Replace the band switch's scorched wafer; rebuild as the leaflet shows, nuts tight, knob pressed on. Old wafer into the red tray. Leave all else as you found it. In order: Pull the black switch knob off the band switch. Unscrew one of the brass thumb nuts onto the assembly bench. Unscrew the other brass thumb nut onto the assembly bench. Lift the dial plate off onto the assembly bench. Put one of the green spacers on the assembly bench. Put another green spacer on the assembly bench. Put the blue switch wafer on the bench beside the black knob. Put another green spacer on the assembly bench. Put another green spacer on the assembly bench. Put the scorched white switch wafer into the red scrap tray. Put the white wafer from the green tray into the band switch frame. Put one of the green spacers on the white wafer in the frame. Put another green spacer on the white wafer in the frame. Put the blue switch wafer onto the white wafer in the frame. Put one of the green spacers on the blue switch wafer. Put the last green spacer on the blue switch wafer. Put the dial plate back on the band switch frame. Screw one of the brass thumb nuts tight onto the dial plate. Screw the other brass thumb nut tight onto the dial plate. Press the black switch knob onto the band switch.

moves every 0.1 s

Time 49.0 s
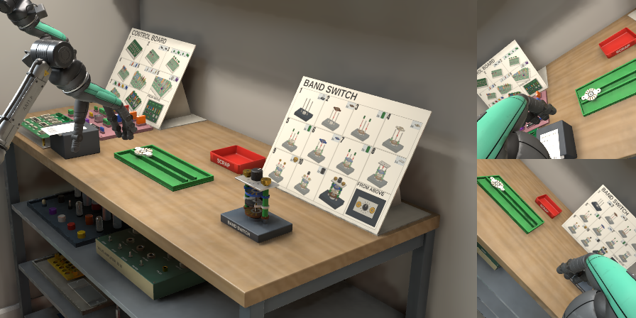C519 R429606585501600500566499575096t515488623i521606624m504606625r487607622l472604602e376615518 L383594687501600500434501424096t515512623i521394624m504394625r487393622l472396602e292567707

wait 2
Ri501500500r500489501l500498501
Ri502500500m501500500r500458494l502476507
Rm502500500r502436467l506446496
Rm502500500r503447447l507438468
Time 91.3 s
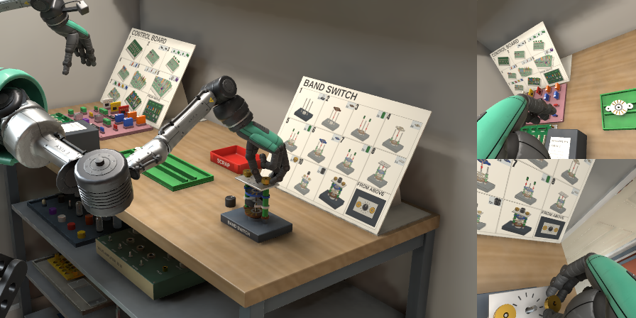C519 R516632600499600500600501508014t516534624i524561625m506563625r490540563l479540557e439612536 L394594702500600501461501408096t515512623i521394624m504394625r487393622l472396602e302567693

R500499499501440499500t500515495i499493498m500493497l500500498
R500499499501440500500r500500497l500500498
R500499499501440500500t500517494i498492497m500492497r500501497l500500498e510496509
R501499499501445500500t500513496i499494498m500494498r500500498
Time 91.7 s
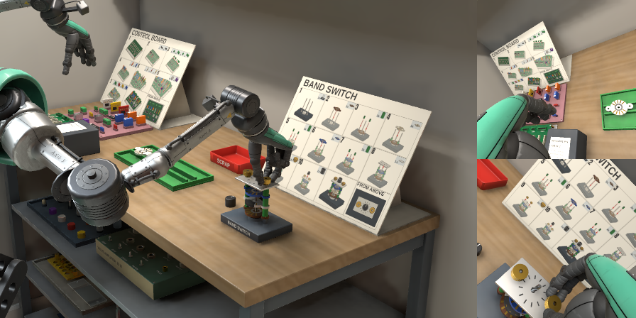C519 R516633600500600499559501581013t515534624i524560625m506563625r490540560l479540554e438615537 L395594702500600501461501408096t515512623i521394624m504394625r487393622l472396602e302567693

R501498499501466499500t500504499i500498500m500498500r500500501l501500500
R500498500501493499500t500499500i500501500m500501500l500500501
R499499500500524500500t500499500i500502500m500502500
R499500500499546501500t500499500i500502500m500503500l500500501
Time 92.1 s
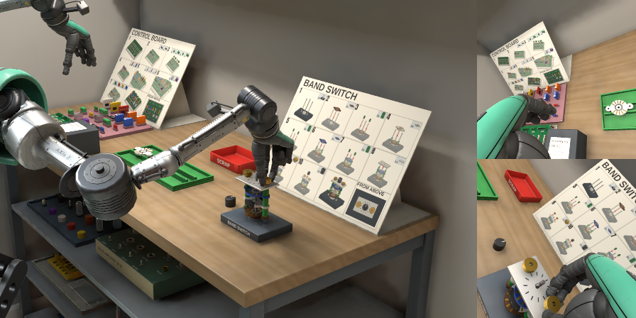C519 R516632600500600500545500589016t516531624i524562625m506564625r490540560l478540554e440614538 L395594702500600501461501408096t515512623i521394624m504394625r487393622l472396602e302567693

R499500501499557500500t500498500i500503500m500503500e487500486
R500500501499559500500t500497500i500503500m500503500
R500500502500559500500m500501500e505497504
R501500502500560500500t499503500i499498500m500498500r500500506l501499505
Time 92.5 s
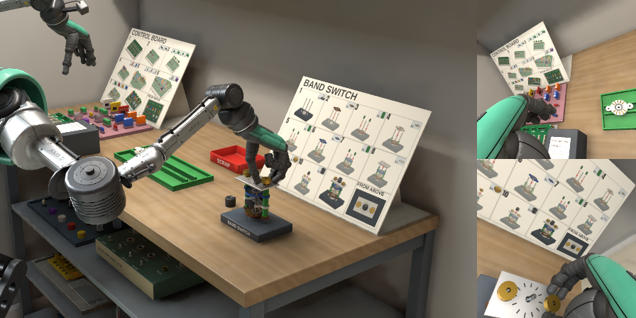C519 R516632600499600500596501527022t516529624i524566625m506567625r490540561l478540555e437614535 L394594702500600501461501408096t515512623i521394624m504394625r487393622l472396602e302567693

R501499501500560500500i499496500m500496500
R501499501499556500500m500496500
R500499500499535500500t500499500i500497500m500496500r500500501l500500501
R500500500499507500500t501505499i500499500m500499500
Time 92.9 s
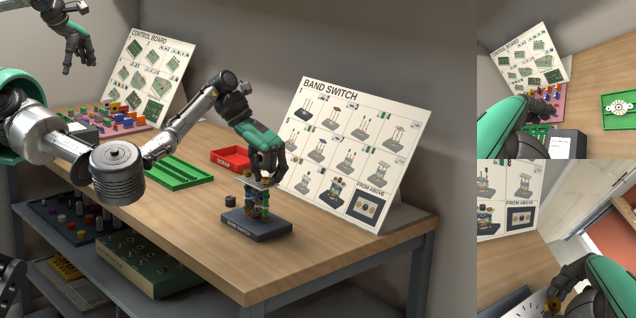C519 R516632601501600501590500457017t514531625i523562625m506564625r490540566l479539560e446608543 L395594702500600501461501408096t515512623i521394624m504394625r487393622l472396602e302567693

R499500499499476501500t502512497i499496499m500496498r500500497l500500498
R498500499500454501500t502519494i499493498m499494497l501500497e479517479
R499500499500443500500m499493497r500500497
R499499499500440499500t500517494i499491497m500491497r500500497l501501497
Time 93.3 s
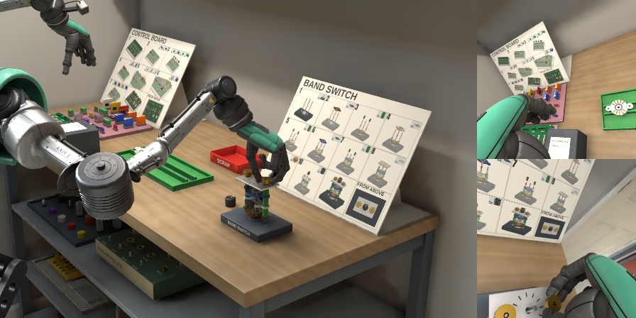C519 R516632600499600500600501508013t516534624i524561625m506563625r490540563l479539557e439614537 L394594702500600501461501408096t515512623i521394624m504394625r487393622l472396602e302567693

R500499499501440499500r500500497
R501499499501440500500r500500497l500500498e500503501
R500499499501440500500t499517494r500500497l500500498
R500499499501444500500t499513496i499494498m499494497
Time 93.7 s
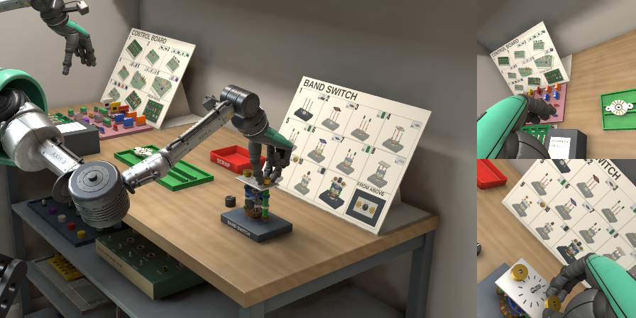C519 R516632600500600499559501581013t516534624i524561625m507563625r490540560l479539555e439616537 L394594702500600501461501408096t515512623i521394624m504394625r487393622l472396602e302567693

R501499499501465500500t500504499i500498499m500498499r500500501l500501500
R500499500501493500500t500499500i500501500m500501500l500500501
R499499500500524500500t500499500i500501500
R499500500500547500500t499499500i500502500m500502500e484506484
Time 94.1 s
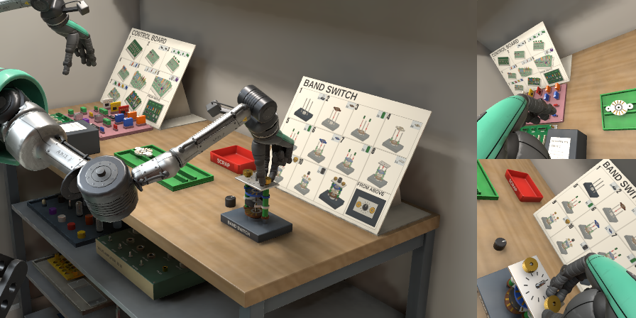C519 R516632600500600500545500589016t516532624i524562625m506564625r490540561l479540555e440616539 L395594702500600501461501408096t515512623i521394624m504394625r487393622l472396602e302567693

R499500501500557500500t500498500i500503500m500502500
R500499501500559500500t500497500i500504500m500504500
R501499502500560500500i499503500
R501500502500560500500t499503500i500498500m500497500r500500505l500499505
